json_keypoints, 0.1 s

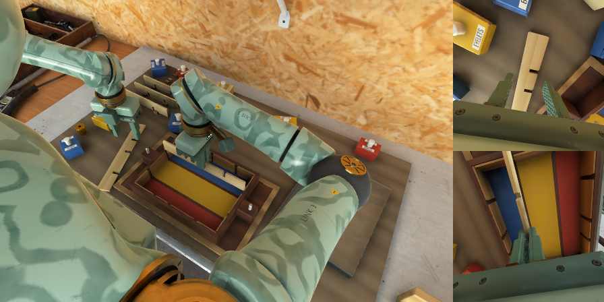R 426 -4 96, 0 0 -100, -100 -1 0, 5. L 417 255 56, 0 0 -100, 35 -94 0, 51. Base. Camera 114 -270 639, 53 34 -78, 54 -84 0
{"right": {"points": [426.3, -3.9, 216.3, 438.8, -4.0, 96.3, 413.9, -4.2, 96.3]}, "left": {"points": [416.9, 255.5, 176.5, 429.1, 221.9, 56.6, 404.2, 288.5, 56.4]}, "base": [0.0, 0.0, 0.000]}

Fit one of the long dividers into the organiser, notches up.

{"right": {"points": [427.4, -3.7, 212.5, 437.4, -2.9, 92.5, 417.4, -2.9, 92.5]}, "base": [0.0, -0.1, 0.000]}
